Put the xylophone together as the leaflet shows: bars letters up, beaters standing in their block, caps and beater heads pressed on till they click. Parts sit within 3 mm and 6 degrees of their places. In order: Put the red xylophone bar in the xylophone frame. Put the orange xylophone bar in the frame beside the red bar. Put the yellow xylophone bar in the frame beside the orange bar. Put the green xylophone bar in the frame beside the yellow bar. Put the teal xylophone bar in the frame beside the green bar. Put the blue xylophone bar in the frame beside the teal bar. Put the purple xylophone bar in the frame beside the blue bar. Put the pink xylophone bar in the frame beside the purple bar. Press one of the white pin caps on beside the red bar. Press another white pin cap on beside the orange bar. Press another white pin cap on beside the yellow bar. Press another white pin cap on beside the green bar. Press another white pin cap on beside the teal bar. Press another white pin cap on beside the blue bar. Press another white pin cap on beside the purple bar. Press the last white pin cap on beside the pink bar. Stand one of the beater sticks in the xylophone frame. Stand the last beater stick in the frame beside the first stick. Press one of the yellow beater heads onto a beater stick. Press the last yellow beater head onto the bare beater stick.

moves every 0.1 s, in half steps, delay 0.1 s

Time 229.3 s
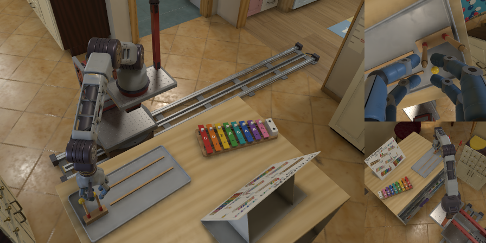C548 R422770401500600500403500476010t518488646i518514646m482514646r482487646e430681491

Rt500504500i500496500m500496500r500505500
Rt500505500i500495500m500496500r500505500
Rt500499500i500501500m500495500r500505500
Ri500500499m500495500r500505500
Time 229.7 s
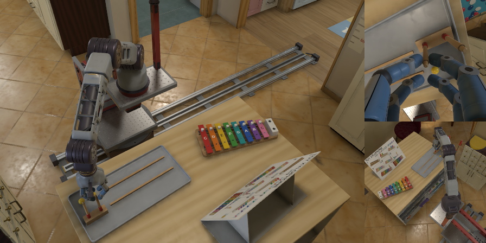C548 R422769401500600500403500476007t518490647i518512647m482510646r482492647e430681492

Ri500500499m500495500r500504500
Rt500502499i500497499m500499499r500502499
Rt500506498i500492498m500494497r500506497
Rt500509496i500488495m500489494r500511494
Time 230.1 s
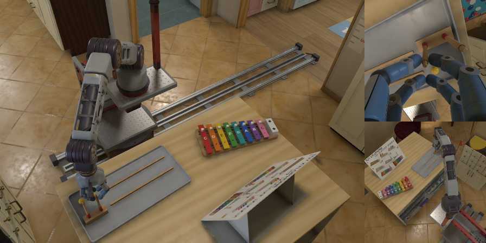C548 R422770401500600500403500476006t518489646i518511646m482507646r482494646e430681491

R500494500t500510496i500487494m500488494r500512493
R500484500r500512494
R500472500i500488495
R500462500
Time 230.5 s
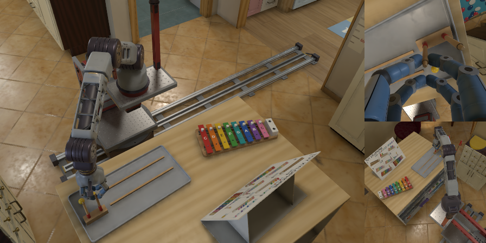C548 R422766401500600500403500476004t518491646i518510646m482506646r482495646e430681492

R504450503
R513440508500498500500
R535444523500494500500
R565462539500490500500
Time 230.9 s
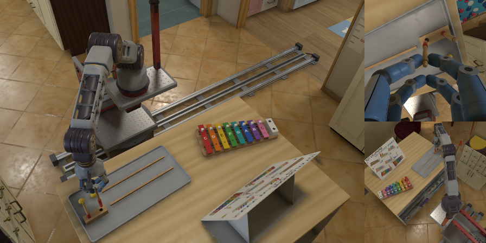C548 R425755403500600500403500474004t518491646i518510646m482506646r482495646e432676496

R588478550502488500500
R593490555502486500500
R593496557500484500500
R595498557500484500500
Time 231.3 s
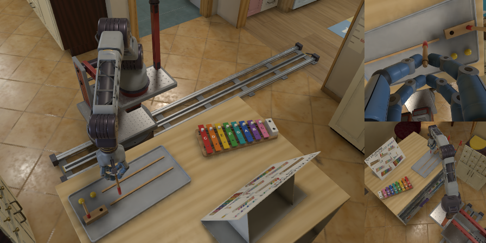C548 R445752415500600500407500464004t518491646i518510646m482506646r482495646e440666506

R595500555500484500500
R593500555500482498500
R593498557502480498500
R593500557502480500500
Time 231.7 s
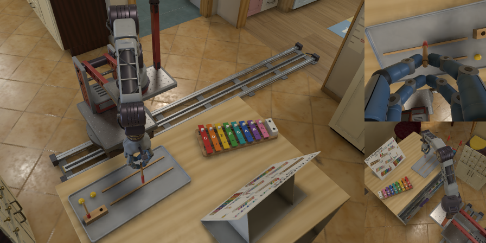C548 R465752427500600500412500452004t518491646i518510646m482506646r482495646e448660515

R595500555500480500500
R595500555500480498500
R593500557500478498500
R593500557500478500500
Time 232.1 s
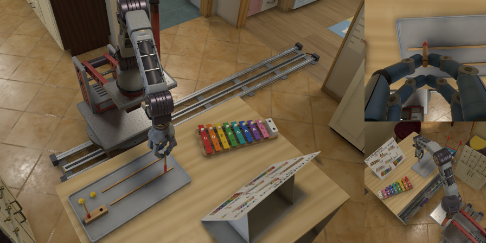C548 R486752439500600500421500439004t518491646i518510646m482506646r482495646e456657523

R593500557502478500500
R593500555502478498500
R593498555500478498500
R595500557500476498500
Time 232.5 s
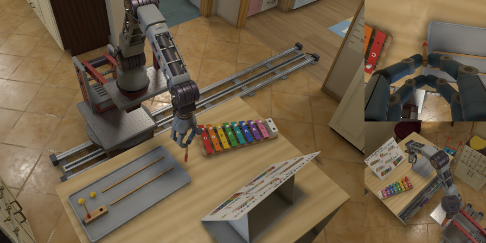C548 R509752453500600500434500425004t518491646i518510646m482506646r482495646e463655529

R595500557500476500500
R593500557500478500500
R593500557502478498500
R593500555502478498500
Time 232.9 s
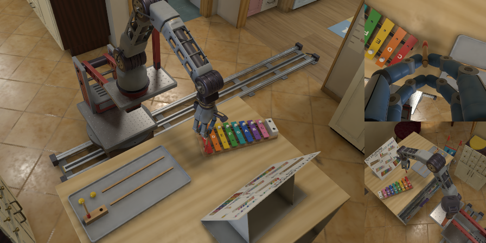C548 R529752466500600500448500415004t518491646i518510646m482506646r482495646e471656533

R593500555500478500500
R593500557500478500500
R595500557500480498500
R593500557500480498500
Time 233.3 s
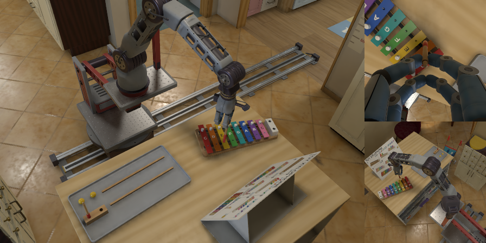C548 R547752477500600500461500408004t518491646i518510646m482506646r482495646e480659536

R593500557500480498500
R593500555500482500500
R593500555500484500500
R595502555502484498500
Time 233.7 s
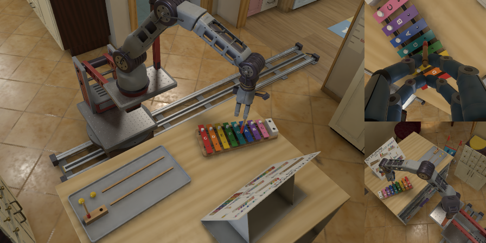C548 R568752489499600499474499404004t518491646i518510646m482506646r482495646e492664539

R593500557502484498500
R593500557500484500500
R591502555500486500500
R586506552500490498500
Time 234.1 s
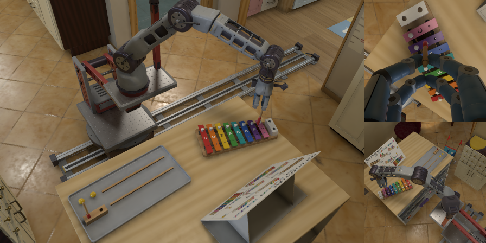C548 R588752501499600500485500401004t518491646i518510646m482506646r482495646e505673542

R571510544500492498500
R552516533
R534516519
hold
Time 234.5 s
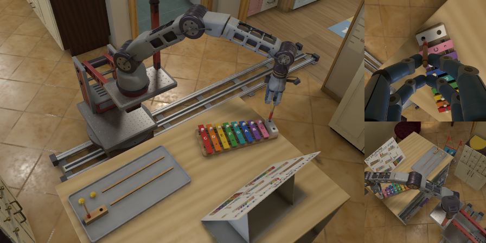C548 R600755509500600500489500401004t518491646i518510646m482506646r482495646e513681544

hold
R500500500
hold
hold
hold
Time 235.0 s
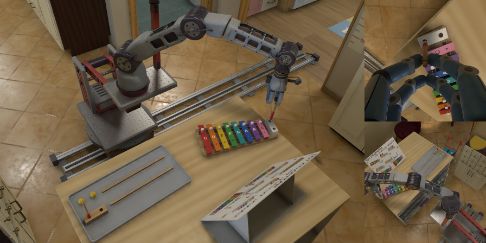C548 R600755509500600500488500401004t518491646i518510646m482506646r482495646e513681544

R500504500
R500508502
R500510502
R500508500
R500510500
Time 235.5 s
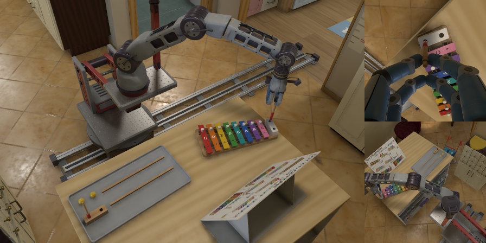C548 R600756509500600500488500401004t518491646i518510646m482506646r482495646e514681544

R498510500
R500510500
R500508500
R500510500
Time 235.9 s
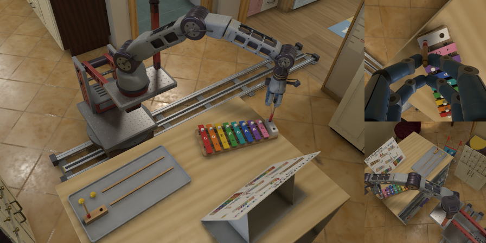C548 R600758509500600500488500401004t518491646i518510646m482506646r482495646e514681544

R500510500
R500512500
R500510500
R500510500
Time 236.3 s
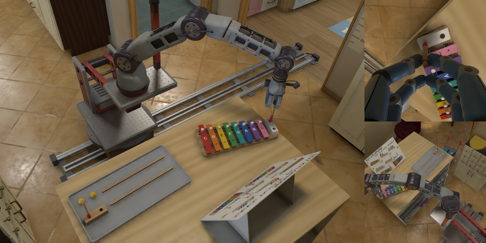C548 R600761509500600500489500401004t518491646i518510646m482506646r482495646e514682544

R500510500
R500510500
R500510500
R500510500
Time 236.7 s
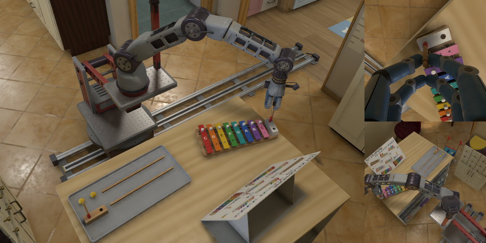C548 R600763509500600500489500401004t518491646i518510646m482506646r482495646e514682543

R500510500
R500510500
R500510500
hold
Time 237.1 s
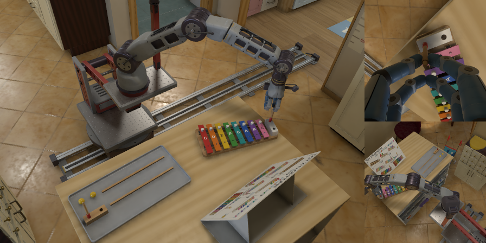C548 R600765509500600500489500401004t518491646i518510646m482506646r482495646e515682543

R500504500
hold
hold
hold
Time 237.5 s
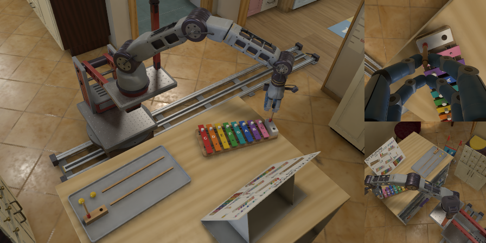C548 R600766509500600500489500401004t518491646i518510646m482506646r482495646e515683543

Rt500504499i500494498m500494498r500506498
Rt500501500i500499500m500499500r500501500
Rt500499500i500501500m500501500r500499500
hold
Rt500499499i500501499m500501499r500499499
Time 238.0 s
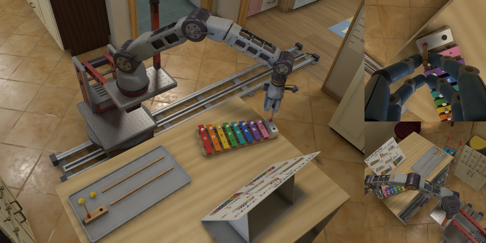C548 R600766509500600500489500401008t518489646i518512646m482508646r482493646e515683543

hold
Rt500495500i500505500m500505500r500495500
Rt500493501i500507501m500508501r500490501
Rt500495501i500505501m500508501
hold
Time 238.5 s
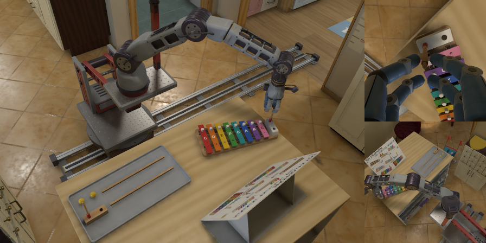C548 R600766509500600500489500401020t518483647i518518647m482515646r482485646e515683543

Rm500503500r500497500
hold
R498480500
R496442497r500499500
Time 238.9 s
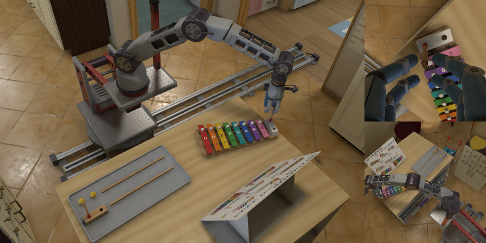C548 R600766509500600500489500401020t518482647i518518647m482518646r482483646e514682543

R476426485500502500500
R440440464500504500500
R411462445500506500500
R398482437500506500500
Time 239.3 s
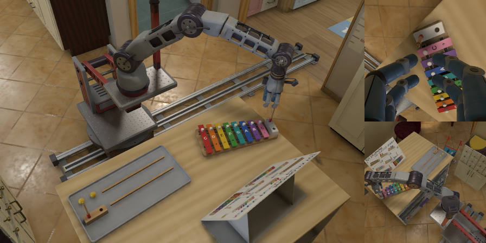C548 R591752504500600500487500401020t518482647i518518647m482518646r482482647e504672542

R392496435500508502500
R392500433500508502500
R392500433500508500500
R390500432500508500500
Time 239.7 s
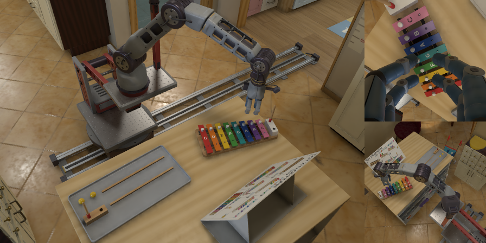C548 R568751489500600500481500402020t518482647i518518647m482518646r482482647e490663538

R390498434500508502500
R392500435500508502500
R392500433500510502500
R392500433500510502500
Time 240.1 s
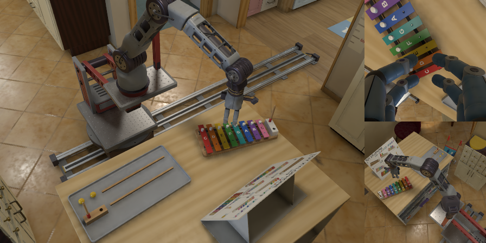C548 R544751475500600501475501403020t518482647i518518647m482518646r482482647e477658535

R392500433498510500500
R392500435498510500500
R392500435500510502500
R392500433500510502500
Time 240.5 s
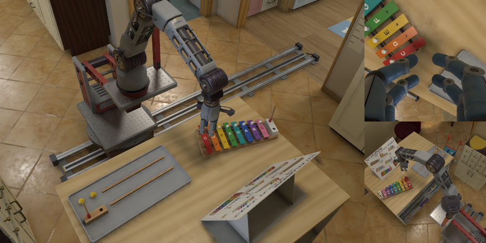C548 R521751460501600500467500405020t518482647i518518647m482518646r482482647e467655531

R390500432500510502500
R390500434500510502500
R392500435500510502500
R392500433498510500500
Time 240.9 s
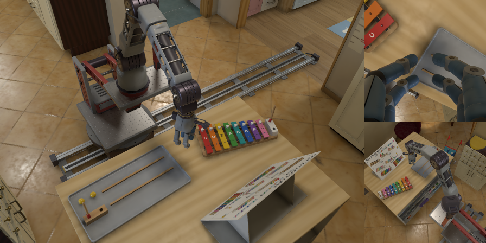C548 R497751446500600501460501408020t518482647i518518647m482518646r482482647e458656525

R392500433498510500500
R392500435500510502500
R392500435500510502500
R390500432498510502500
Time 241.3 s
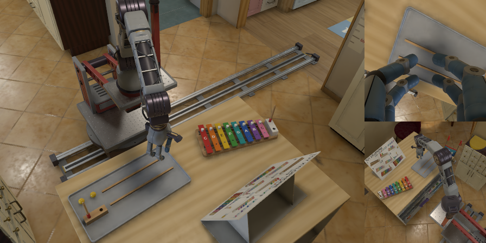C548 R471751430500600500453501412020t518482647i518518647m482518646r482482647e450659517

R390500432500508502500
R392500435500508502500
R392500435500508500500
R392500435498508500500
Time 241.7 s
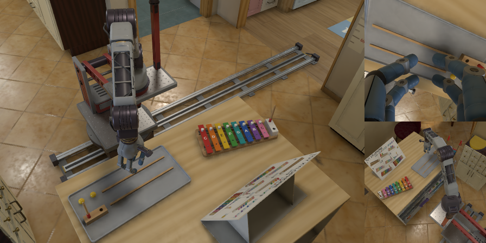C548 R450751417500600500448500415020t518482647i518518647m482518646r482482647e441666506

R392504433498508502500
R392504435500508502500
R394510435500506500500
R397518439500504500500
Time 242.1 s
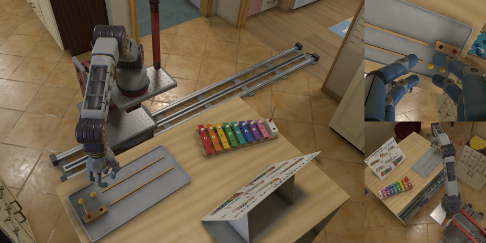C548 R426752402500600501443501418020t518482647i518518647m482518646r482482647e430678494

R416530448500504502500
R440538464
R465530479
hold
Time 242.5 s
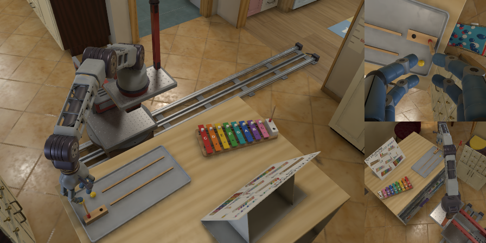C548 R410758393500600501441501419020t518482647i518518647m482518646r482482647e423691485

R498502498
hold
hold
hold
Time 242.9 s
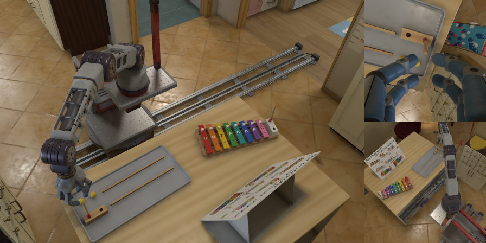C548 R409759392500600500441500419020t518482647i518518647m482518646r482482647e423691485

R500508498
R501518496
R501526496
R500528498
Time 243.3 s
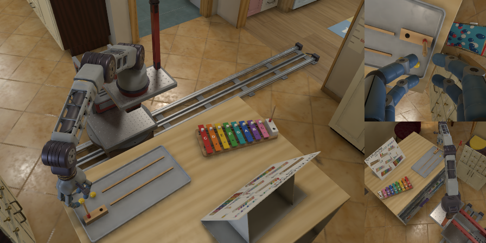C548 R409762391500600500441500419020t518482647i518518647m482518646r482482647e423693484

R500528500
R502526500
R500522500
R500518500
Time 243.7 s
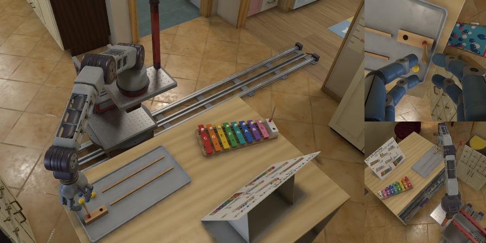C548 R409768391500600500441500419020t518482647i518518647m482518646r482482647e423693484

R500510500
hold
hold
Rt500503500i500498500m500499500r500502500
Rt500506500i500495500m500496500r500505500
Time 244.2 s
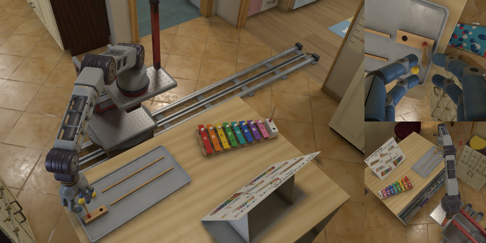C548 R409769391500600500441500419019t518483647i518518647m482518646r482482646e423694484

Ri500495500
Rt500506500i500495500m500496500r500505500
Rt500506500i500495500m500496500r500505500
Rt500506500i500495500m500496500r500505500
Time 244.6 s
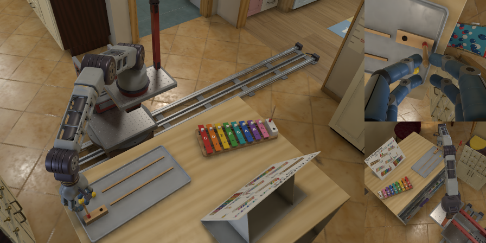C548 R409769391500600500441500419006t518491647i518513647m482512646r482489647e423694484

Rt500501499i500499499m500496500r500505500
Ri500499499m500495500r500505500
Rm500495500r500505500
Rm500495500
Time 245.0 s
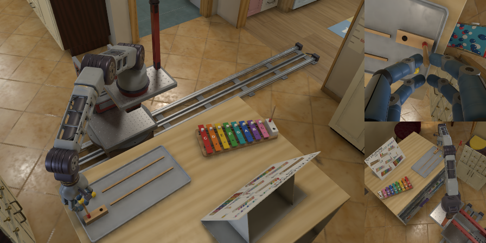C548 R409769391500600500441500419007t518490647i518513647m482508647r482494647e423694484

Rt500502499i500496499m500498499r500503499
Rt500506498i500491497m500494497r500507496
R500498500
R500490500m500493497r500507497
R500478500t500506498i500492497r500507497
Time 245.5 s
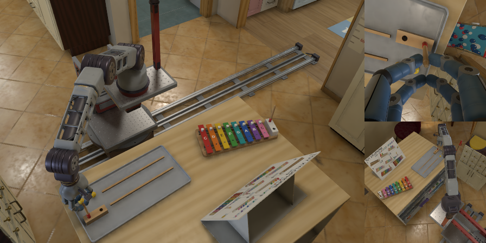C548 R409769391500600500441500419005t518491647i518512647m482507646r482495646e423694484

R500466500m500493497
R502456502i500491496r500508496
R511444506500498500500
R526438514500496500500t500506497m500492496
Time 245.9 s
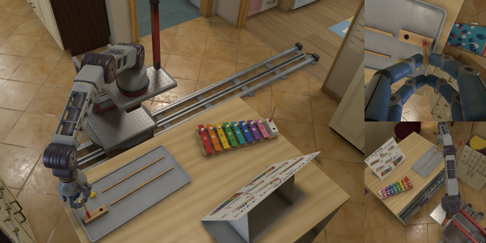C548 R410761392500600500441500419005t518491647i518512647m482507646r482495646e424691485

R556452530500492500500r500508496
R585470544500488500500
R600486552500484500500t500507497i500490496r500509496
R602494552500484500500m500491496r500510496
